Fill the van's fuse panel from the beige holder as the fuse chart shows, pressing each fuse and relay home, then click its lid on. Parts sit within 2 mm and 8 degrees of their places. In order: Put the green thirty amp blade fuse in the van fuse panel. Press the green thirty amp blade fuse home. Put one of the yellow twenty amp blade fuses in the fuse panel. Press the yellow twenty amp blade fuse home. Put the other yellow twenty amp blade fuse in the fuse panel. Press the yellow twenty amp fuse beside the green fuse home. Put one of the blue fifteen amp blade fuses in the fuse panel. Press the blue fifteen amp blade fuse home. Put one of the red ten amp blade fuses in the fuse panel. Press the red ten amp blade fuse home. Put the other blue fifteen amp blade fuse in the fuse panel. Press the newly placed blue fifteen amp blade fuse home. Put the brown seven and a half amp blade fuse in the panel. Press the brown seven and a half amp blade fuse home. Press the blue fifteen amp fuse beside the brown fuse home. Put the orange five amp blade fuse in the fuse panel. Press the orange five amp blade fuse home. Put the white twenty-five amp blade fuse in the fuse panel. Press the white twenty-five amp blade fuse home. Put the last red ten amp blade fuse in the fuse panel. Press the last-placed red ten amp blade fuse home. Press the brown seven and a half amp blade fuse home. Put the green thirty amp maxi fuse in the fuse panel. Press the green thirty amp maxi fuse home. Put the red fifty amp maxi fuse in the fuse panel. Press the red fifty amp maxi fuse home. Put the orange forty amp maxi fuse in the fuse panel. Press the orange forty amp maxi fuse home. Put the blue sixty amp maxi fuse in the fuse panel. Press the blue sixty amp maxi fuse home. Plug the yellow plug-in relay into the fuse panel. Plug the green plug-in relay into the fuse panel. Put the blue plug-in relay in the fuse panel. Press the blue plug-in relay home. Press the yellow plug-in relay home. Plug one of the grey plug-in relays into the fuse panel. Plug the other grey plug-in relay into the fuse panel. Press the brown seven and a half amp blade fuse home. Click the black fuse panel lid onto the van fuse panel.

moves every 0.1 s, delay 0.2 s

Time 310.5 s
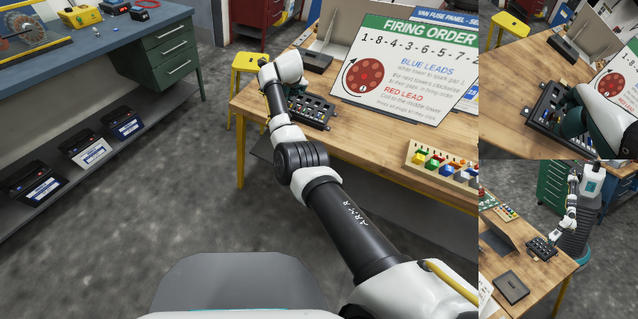C554 R546616410503600504554495584014t515527624i515567626m506544574r490540566l479539560e529582308

Ri500494500
Rt500504500i501493500
Rt500504500
Rt499504500
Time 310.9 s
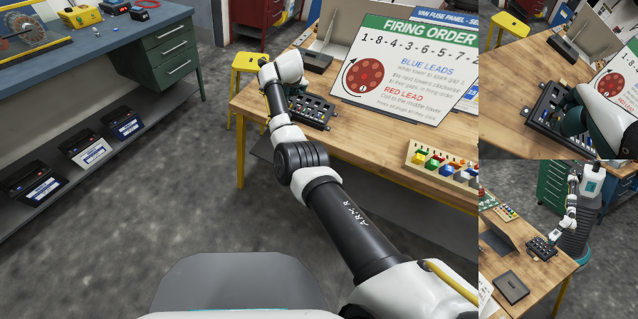C554 R546616410503600504554495584006t515531624i515561626m506544574r490540566l479539560e529582308

Rt500505500
Rt500508497i501490496m500500499r500500499l500500499
Rt500502500i500499500m500499500r500500501l500501500
Rl500500501
